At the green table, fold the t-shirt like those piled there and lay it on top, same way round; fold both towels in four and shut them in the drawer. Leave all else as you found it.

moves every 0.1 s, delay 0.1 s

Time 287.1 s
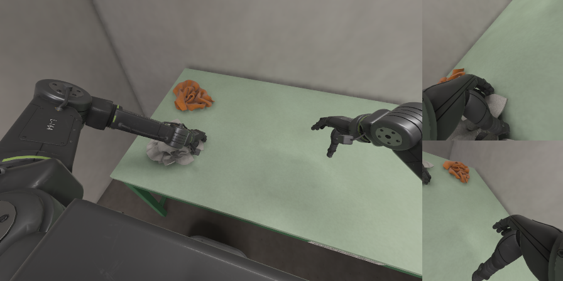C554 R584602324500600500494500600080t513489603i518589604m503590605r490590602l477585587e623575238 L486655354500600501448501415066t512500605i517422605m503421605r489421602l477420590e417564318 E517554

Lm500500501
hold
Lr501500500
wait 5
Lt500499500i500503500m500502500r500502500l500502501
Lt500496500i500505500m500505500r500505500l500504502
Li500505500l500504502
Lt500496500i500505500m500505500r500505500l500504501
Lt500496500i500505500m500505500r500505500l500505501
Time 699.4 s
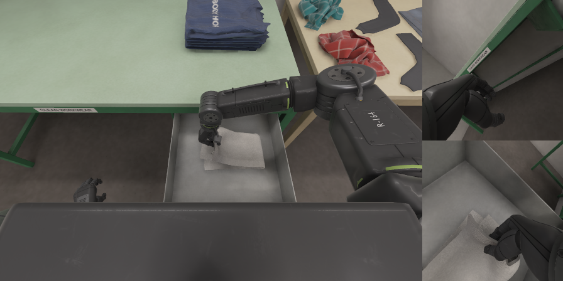C563 R504642319557582498418557502003t513531604i518545606m503549604r489540602l477571592e567567312 L402653278482591538539543418035t513484604i518437605m503437605r490437602l477435592e438593177 E500563

R481517499501500495500t505537477
R482516499500500495500
R484515499500500495500
R488510499
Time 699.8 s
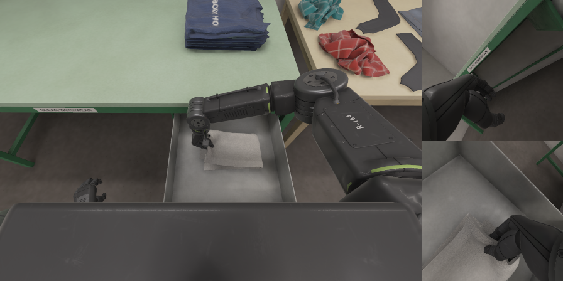C563 R499648319562579498421562503003t513531604i518545606m503548604r489540602l477571592e558570313 L402653278482591538539542418035t513484604i518437605m503437605r490437602l477435592e438593177 E500563

hold
hold
hold
R501500499
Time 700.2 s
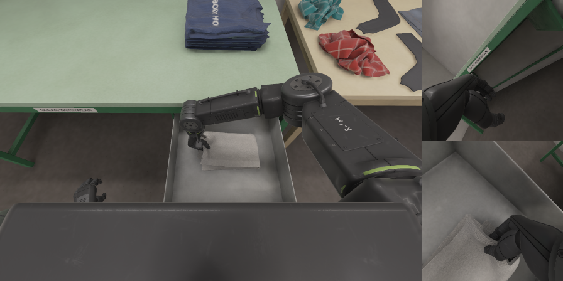C563 R496650319564577498423564503003t513531604i518545606m503548604r489540602l477571592e553572312 L402653278482591538539542418035t513484604i518437605m503437605r490437602l477435592e438593177 E500563

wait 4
R502500499
hold
hold
hold
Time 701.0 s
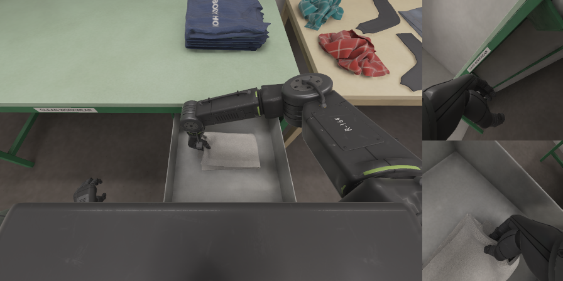C563 R496651319564577498423564503003t513531604i518545606m503548604r489540602l477571592e553572312 L402653278482591538539543418035t513484604i518437605m503437605r490437602l477435592e438593177 E500563

hold
Rt504533481i497479489m500493497r500502500
Rt501515493i499495497m500503500r500508501l500499500
R500500500t500491499i500515500m500514501r499522501l500498500
Rt499481500i499519500m500517501r498523500
Rt500477501i499519499m500516501r500515499
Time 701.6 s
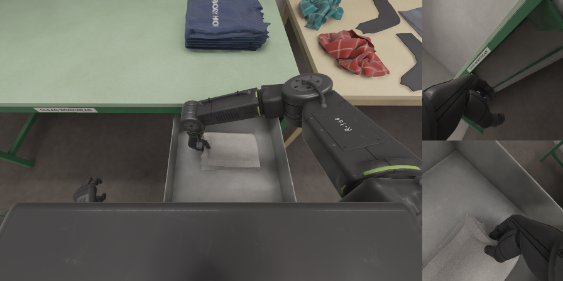C563 R496651319564577498423564503012t513529603i518551606m503557605r489554603l477570592e553572312 L402653278482591538539543418035t513484604i518437605m503437605r490437602l477435592e438593177 E500563

Rt500485501i499512499m500507501r501505499
Rt500495500i500505499m500502500r501504499
hold
Rt500501500r500503500
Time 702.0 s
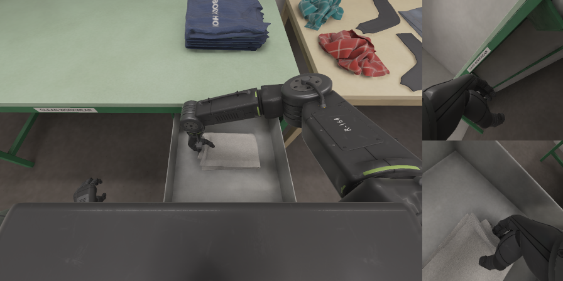C563 R496651319564577498423564503043t513511604i517567605m503567605r489565602l477569592e553572312 L402653278482591538539543418035t513484604i518437605m503437605r490437602l477435592e438593177 E500563

Rt500501500
hold
R500500499
hold
R499500499
R499500499
R498500499
R498500499
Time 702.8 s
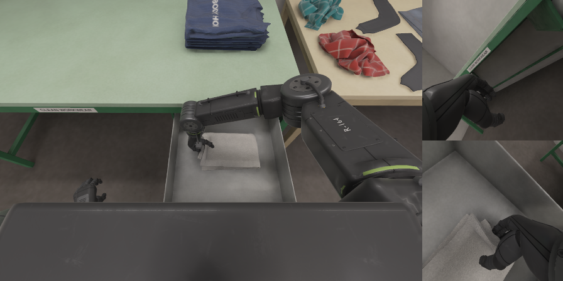C563 R495651319564577498423564503042t513512604i518567605m503567605r489567602l477569592e553572312 L402653278482591538539543418035t513484604i518437605m503437605r490437602l477435592e438593177 E500563

R497499499
R496499499500500501500
R494499499500500502500
R493499499
